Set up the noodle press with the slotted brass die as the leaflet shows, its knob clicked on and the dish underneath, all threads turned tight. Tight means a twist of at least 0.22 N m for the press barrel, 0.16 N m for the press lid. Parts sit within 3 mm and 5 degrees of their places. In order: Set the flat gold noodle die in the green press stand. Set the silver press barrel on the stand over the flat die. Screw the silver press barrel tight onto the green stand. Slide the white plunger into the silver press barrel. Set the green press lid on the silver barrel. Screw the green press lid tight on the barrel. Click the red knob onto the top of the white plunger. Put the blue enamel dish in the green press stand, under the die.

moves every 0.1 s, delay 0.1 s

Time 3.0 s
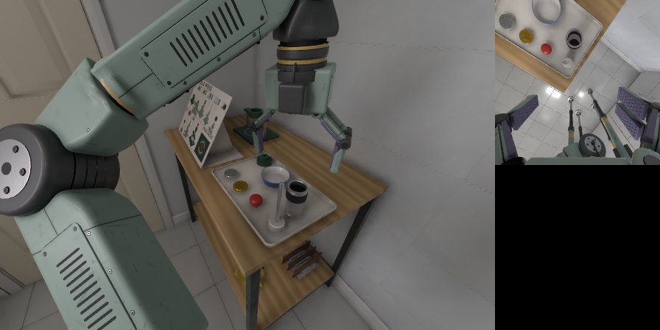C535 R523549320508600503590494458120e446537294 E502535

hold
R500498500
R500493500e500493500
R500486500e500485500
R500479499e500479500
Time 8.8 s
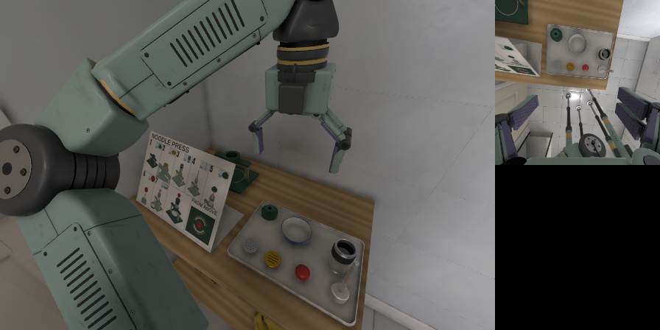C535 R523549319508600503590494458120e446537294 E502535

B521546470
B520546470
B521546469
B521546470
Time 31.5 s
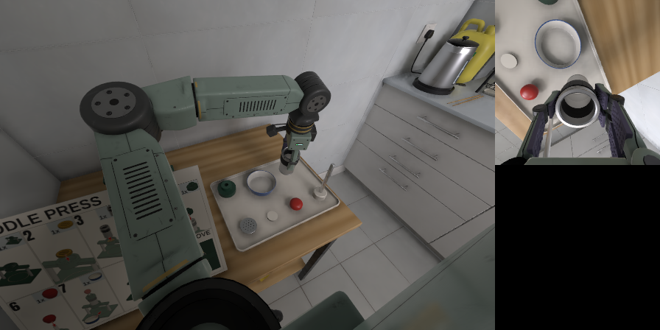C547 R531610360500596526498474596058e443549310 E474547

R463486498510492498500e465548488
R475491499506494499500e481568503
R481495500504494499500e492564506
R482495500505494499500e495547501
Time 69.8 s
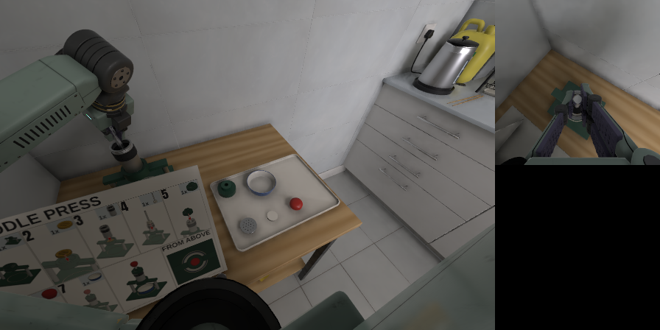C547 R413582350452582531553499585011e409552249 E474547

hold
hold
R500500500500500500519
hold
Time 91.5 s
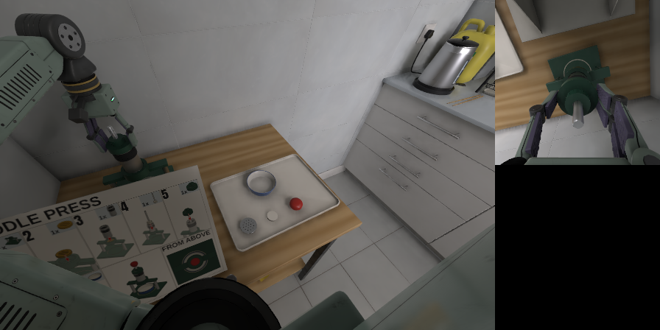C547 R414588349500600500401500483064e411553263 E474547

R500500500500500500510
R500500500500497500500
R500500500500490500500
R500500500500471500500
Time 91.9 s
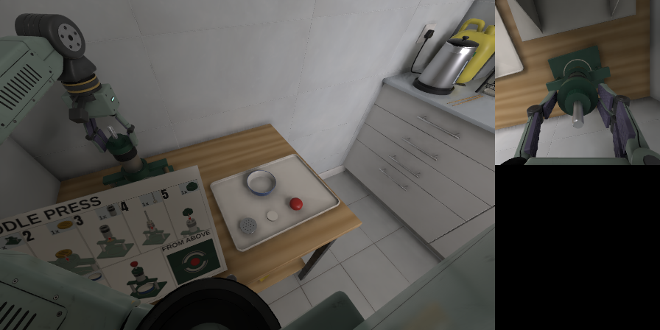C547 R414588349500600500403500477074e411552263 E474547

R500500500500452500500
R500500500500442500500
R500499500500439500500e505484496
R500500500500439500500
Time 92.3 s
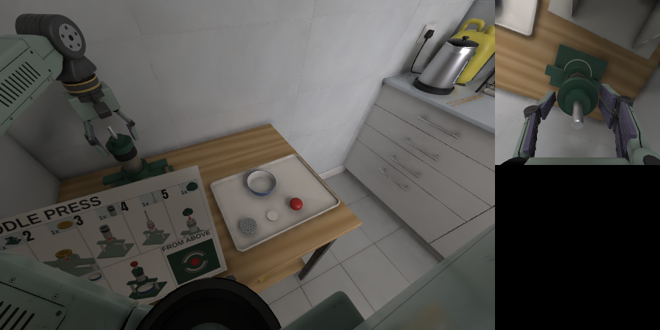C547 R414588349500600500448500415074e413548261 E474547

R500500500500440500500
R500500500500440500500
R500499500500440500500
R500499500500441500500e501498499
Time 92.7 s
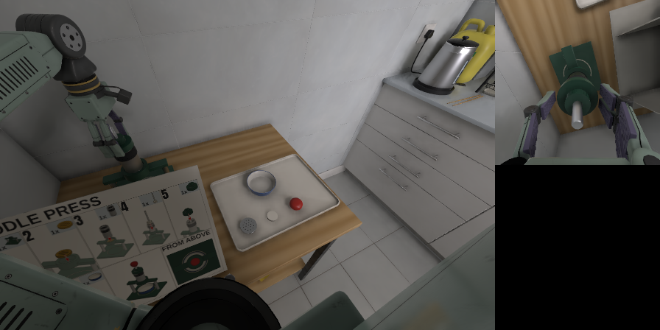C547 R414588349500600500534500406074e415542260 E474547

R500500500500439500500
R500501500500440500500e499503500
R500500500500439500500
R500500500500440500500e499502500
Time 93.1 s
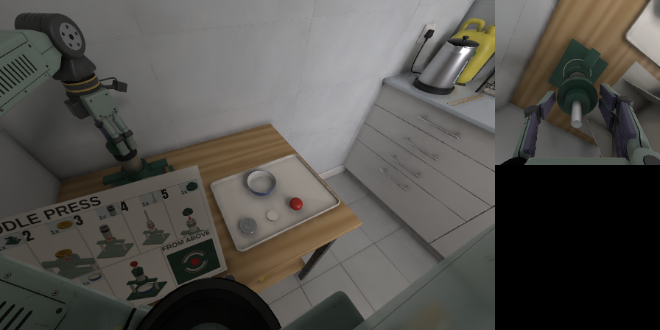C547 R414588349500600500595500468074e415541260 E474547

R500499500500440500500e499501499
R500500500500440500500e499502499
R500500500500440500500e500500500
R500500500500440500500e501497499
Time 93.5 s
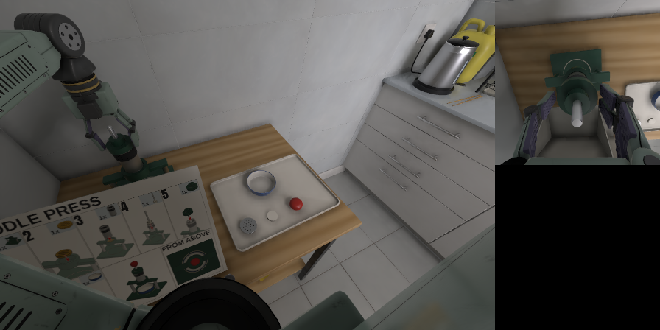C547 R414587349500600500584500554074e415542260 E474547

R500500500500440500500e500500500
R500500500500440500500
R500501500500445500500e498505501
R500500499499465500500
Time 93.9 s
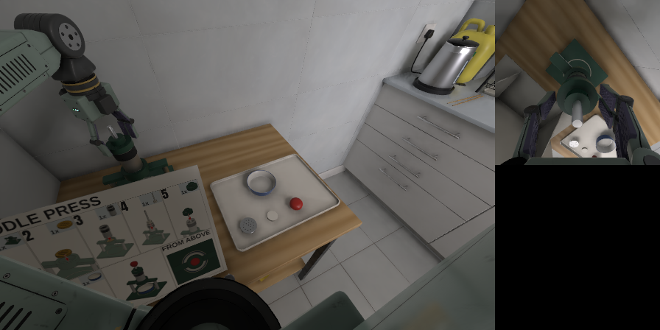C547 R414587349500600500513500599074e415542260 E474547

R500500500500487500500
R500500500500498500500
R500500500
hold
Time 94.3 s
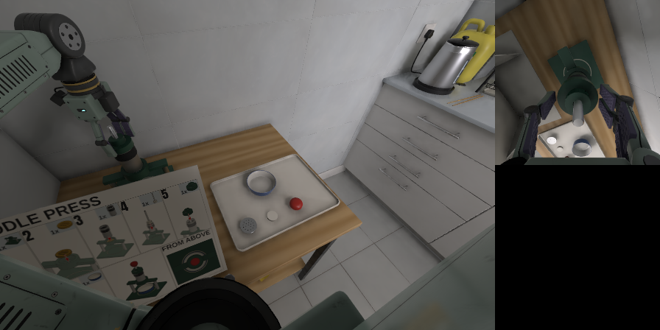C547 R414588349500600500501500600074e415543260 E474547

R500500500500501500484
R500500500500503500500
R500500500500509500500
R500500500500529500500
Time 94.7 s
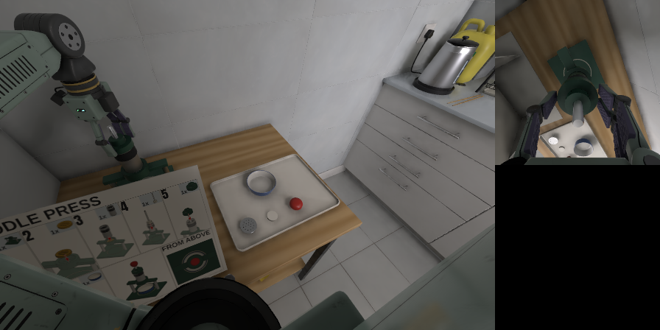C547 R414588349500600500507500600064e414543260 E474547

R500500500500549500500
R500500500500558500500
R500500500500561500500
R500500500500560500490
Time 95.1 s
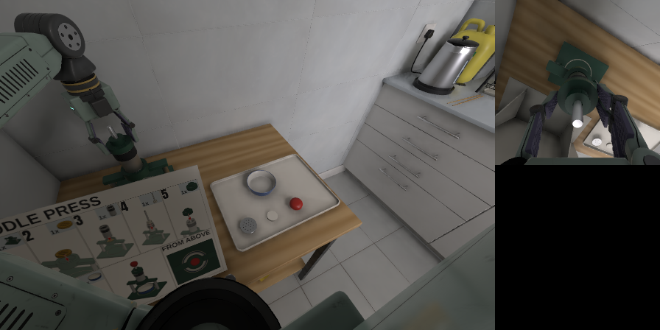C547 R414588349500600500576500565064e413548261 E474547

R500500500500561500500
R500500500500561500500
R500500500500560500500e500501500
R500500500500560500500
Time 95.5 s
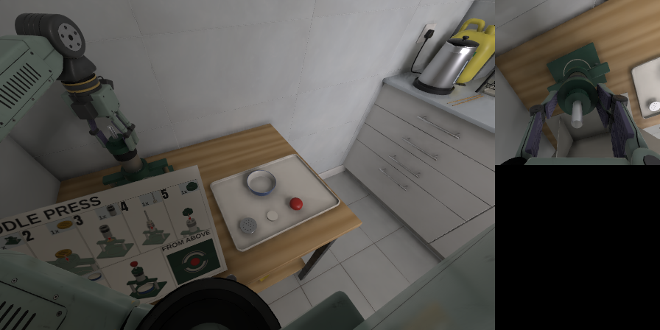C547 R414588349500600500598500480064e412551262 E474547

R500500500500560500500e499502500
R500500500500562500500e500498499
R500500500500562500500
R500500500500560500500e499504501
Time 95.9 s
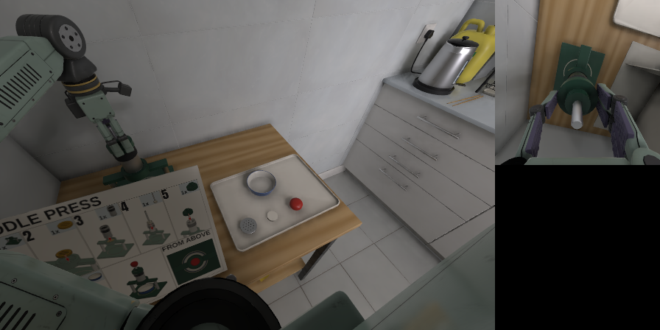C547 R414588349500600500546500411064e411552263 E474547

R500500500500561500500e501497498
R500500500500559500500
R500500500500561500500
R500500500500562500500e501497499
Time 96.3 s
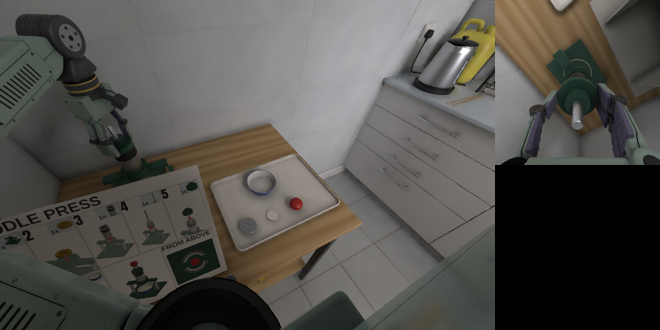C547 R414588349500600500459500409064e411553263 E474547

R500500500500560500500
R500500500500559500500
R500500500500556500500
R500500500500537500500
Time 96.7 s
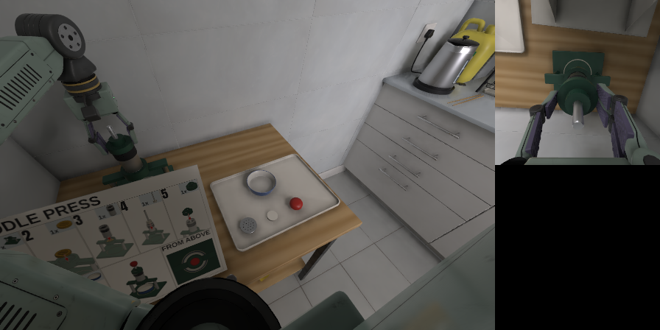C547 R414588349500600500404500472064e411554263 E474547

R500500500500514500500
hold
hold
R500500500500497500510
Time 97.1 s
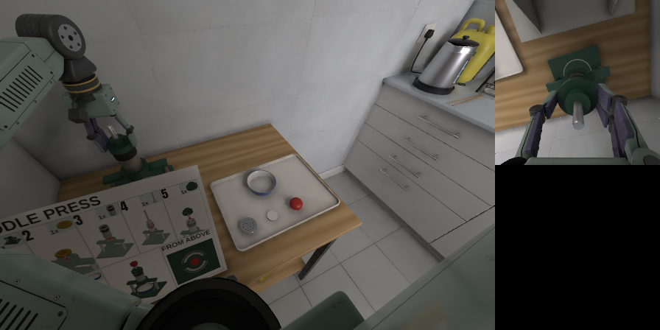C547 R414588349500600500401500484064e411555263 E474547

R500500500500490500500
R500500500500471500500e502491497
R500500500500451500500
R500500499500441500500
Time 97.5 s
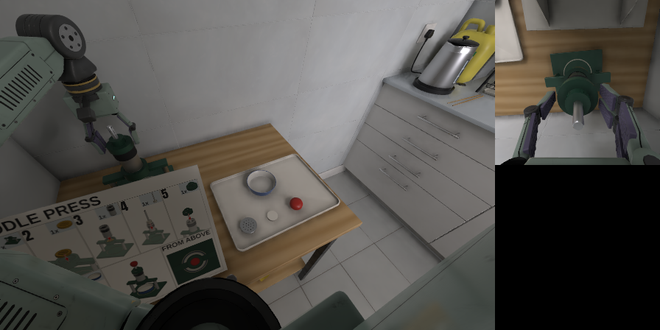C547 R414588349500600500416500446074e411552262 E474547

R500500499500440500500
R500500500500440500500
R500500500500440500500
R500500500500440500500
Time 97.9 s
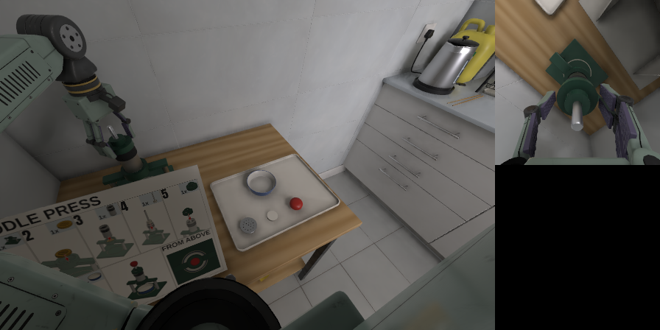C547 R414588349500600500490500401074e413547261 E474547

R500500500500440500500
R500499500500440500500
R500499500500440500500e502495498
R500500500500439500500
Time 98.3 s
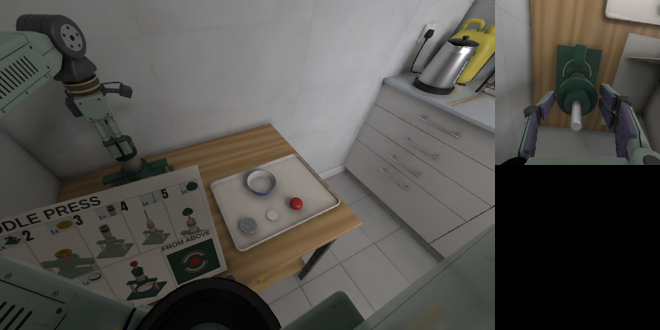C547 R414588349500600500571500430074e415542260 E474547

R500501500500439500500e499501499
R500500500500439500500e499502499
R500500500500439500500e500500499
R499500500500439501500e500501500
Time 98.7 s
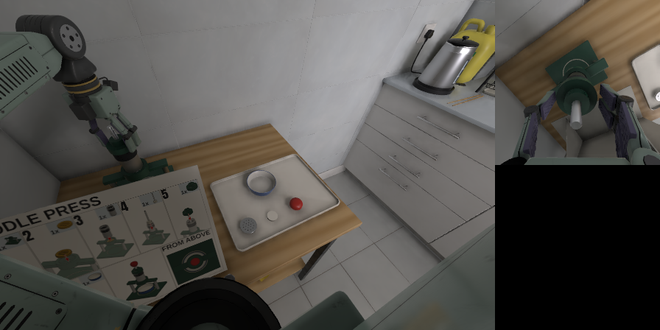C547 R414588349500600500599500513074e415542260 E474547

R500499500500440500500
R500500500500439500500e499502500
R500500500500439500500
R500501500500440500500e499502501
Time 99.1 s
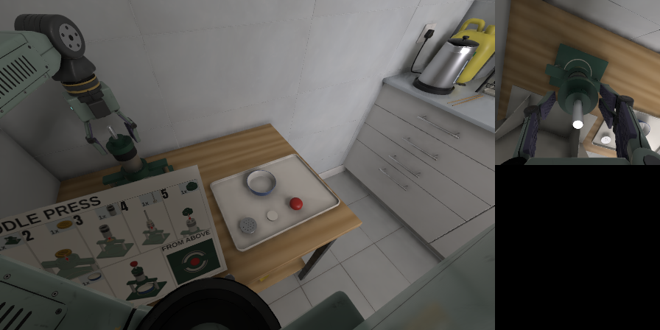C547 R414588349500600500552500585074e415542260 E474547

R500500500500444500500e499502501
R500500500500465500500
hold
hold
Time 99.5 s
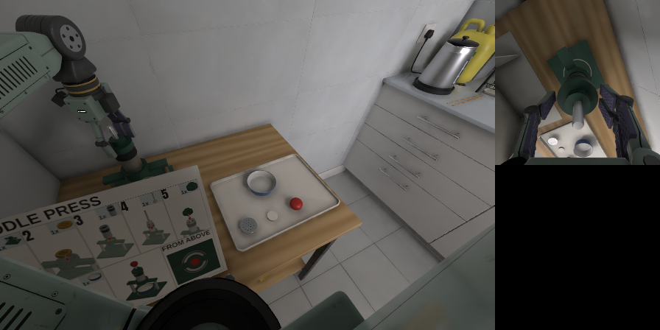C547 R414588349500600500501500600074e415542260 E474547

R500500500500500500500
hold
hold
R500500500500503500484
R500500500500510500500
